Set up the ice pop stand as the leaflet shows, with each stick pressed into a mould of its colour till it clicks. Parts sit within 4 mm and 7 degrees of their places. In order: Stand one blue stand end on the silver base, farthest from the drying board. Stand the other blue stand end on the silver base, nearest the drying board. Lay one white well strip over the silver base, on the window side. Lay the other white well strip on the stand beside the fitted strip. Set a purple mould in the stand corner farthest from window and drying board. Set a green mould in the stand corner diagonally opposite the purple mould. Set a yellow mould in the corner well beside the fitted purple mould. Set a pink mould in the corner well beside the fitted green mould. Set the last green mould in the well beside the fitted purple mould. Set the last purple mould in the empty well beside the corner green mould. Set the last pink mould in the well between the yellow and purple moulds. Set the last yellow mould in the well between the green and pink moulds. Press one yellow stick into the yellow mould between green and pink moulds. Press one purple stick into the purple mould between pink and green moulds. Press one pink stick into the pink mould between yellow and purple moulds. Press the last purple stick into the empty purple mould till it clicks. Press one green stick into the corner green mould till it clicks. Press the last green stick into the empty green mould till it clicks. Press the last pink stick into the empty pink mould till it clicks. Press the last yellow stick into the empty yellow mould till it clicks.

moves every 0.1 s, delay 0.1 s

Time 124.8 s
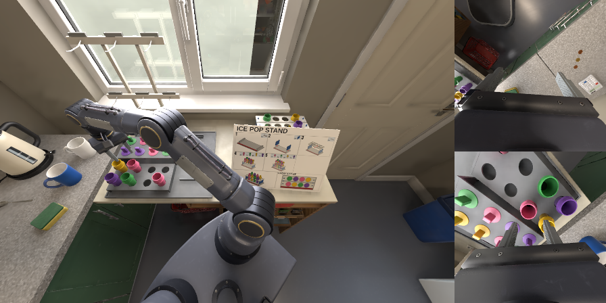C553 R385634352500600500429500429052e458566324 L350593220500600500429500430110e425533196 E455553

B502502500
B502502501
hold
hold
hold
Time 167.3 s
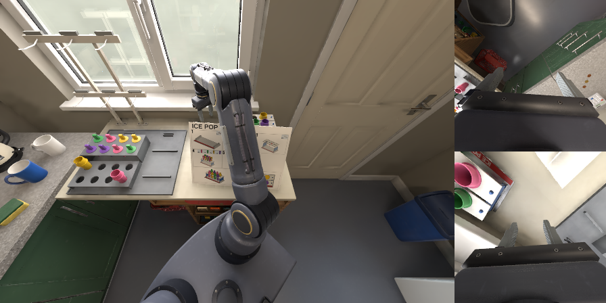C553 R465631410500600500429500430052e498552342 L350593220500600500429500430110e425533196 E455553

R453499482
R453499480
R454500478
R455500477
R455501474
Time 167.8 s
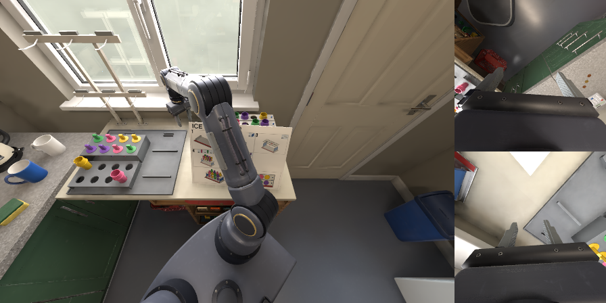C553 R439632399500600500429500430052e485554338 L350593220500600500429500430110e425533196 E455553

R459501472e475505488
R459501468
R462500467
R464501466
R464502463
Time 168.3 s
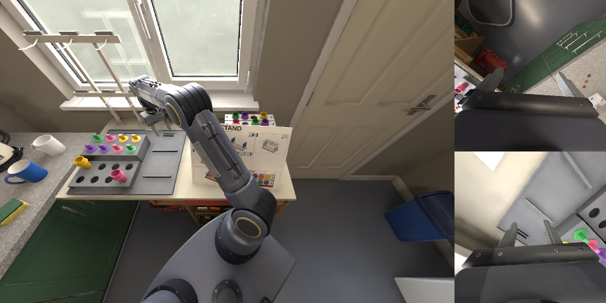C553 R416632382500600500429500430052e473556331 L350593220500600500429500430110e425533196 E455553

R467502462
R468501461
R468501460
R467502460
R468502460
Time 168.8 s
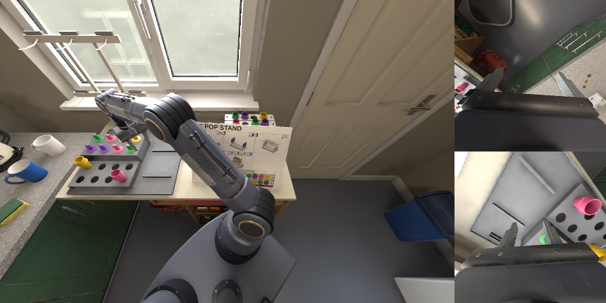C553 R398634361500600500429500430052e463558321 L350593220500600500429500430110e425533196 E455553

R468502460
R469502461
R469502462
R473502466
R480502474
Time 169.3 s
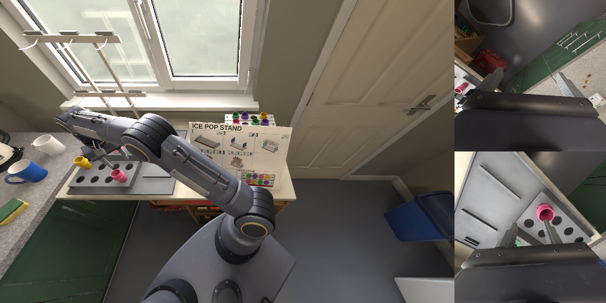C553 R381635342500600500429500430052e455564314 L350593220500600500429500430110e425533196 E455553

R488500484
R495499493
hold
R502500500499500500500
hold
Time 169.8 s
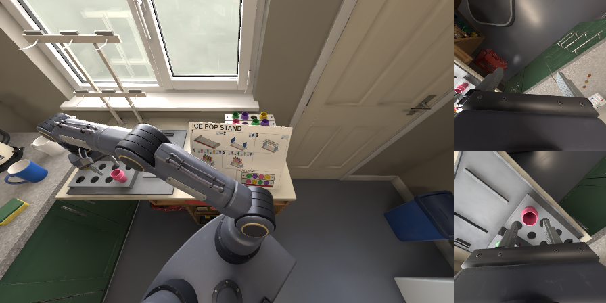C553 R376635336500600500429500430052e450569310 L350593221500600500429500430110e425533196 E455553

hold
hold
R502499501
R503499502
hold
hold
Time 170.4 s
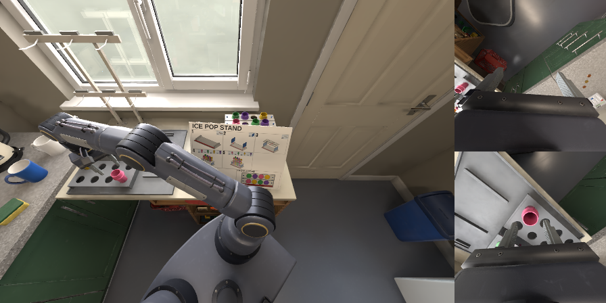C553 R377635336500600500429500430052e450569311 L350593220500600500429500430110e425533196 E455553

hold
R502508500
R501518500
R501524500
R501524500
R501520500
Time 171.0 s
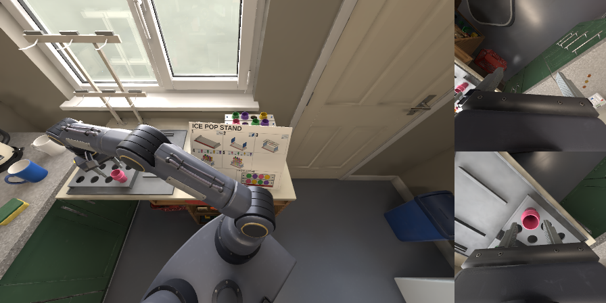C553 R377642336500600500429500430052e450570311 L350593220500600500429500430110e425533196 E455553

R501514500
R502507500
hold
hold
R501499500500500500460
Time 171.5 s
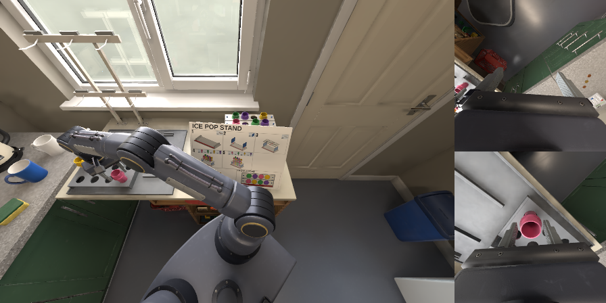C553 R377649336500600500429500430052e449572311 L350593220500600500429500430110e425533196 E455553

R501499500500500500460
R502499500500500500460
hold
R501499500500500501460
R501499500500500501462
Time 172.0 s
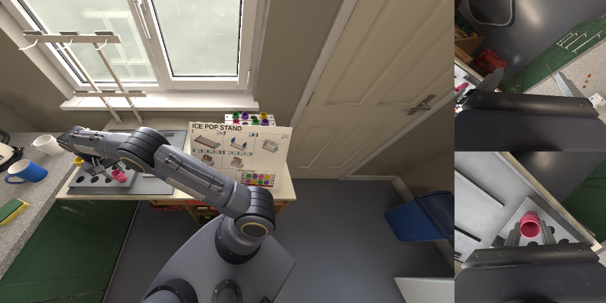C553 R377649337500600500429500430037e449572311 L350593220500600500429500430110e425533196 E455553

hold
hold
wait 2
R502490500
R502478500
R506467504
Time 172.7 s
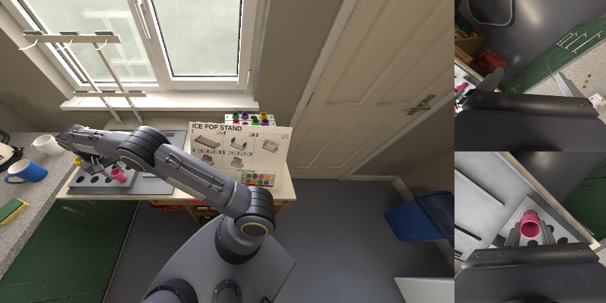C553 R377646337500600500429499430037e449571311 L350593220500600500429500430110e425533196 E455553

R511462511
R521468523
R530479533
R534485538500500499500
R533486538
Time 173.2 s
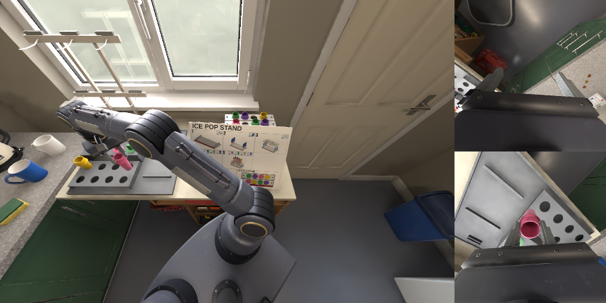C553 R386631348499600499429499430037e457562315 L350593221500600500429500430110e425533196 E455553

R534486539e518488513
R534486538
R534485537
R535485538
R533486537
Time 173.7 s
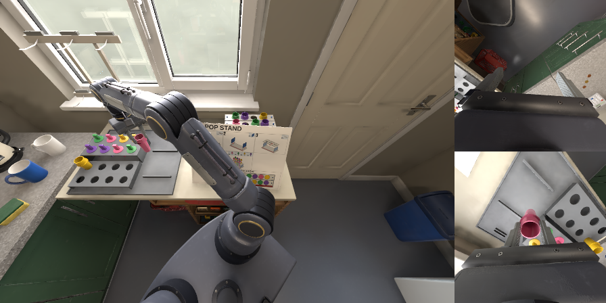C553 R404624369500600500429500430037e467556323 L350593220500600500429500430110e425533196 E455553

R533486537
R536486536
R538487534
R540489532
R541491530
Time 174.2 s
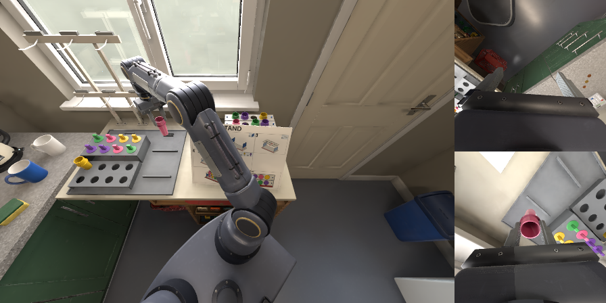C553 R423617389500600500429500430037e477554332 L350593220500600500429500430110e425533196 E455553

R544492528
R545493525
R547494523
R548496520
R550497518
